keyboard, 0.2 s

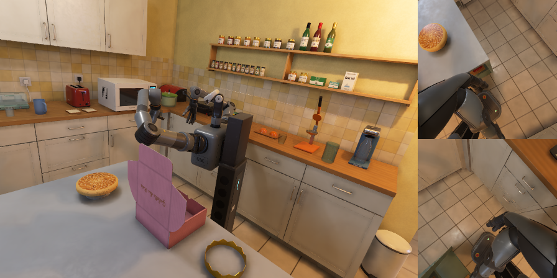R -117 448 1642, -36 76 -54, 32 65 69, 96, tips 17 -13 122, 29 106 123, 6 107 125, -18 107 121. L -277 442 1354, 34 71 62, 44 -70 56, 96, tips 17 13 122, 29 -106 123, 6 -107 125, -18 -107 121. Base. Camera 677, 4 34 94, 99 -13 0

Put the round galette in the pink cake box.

B 4 0 4.0
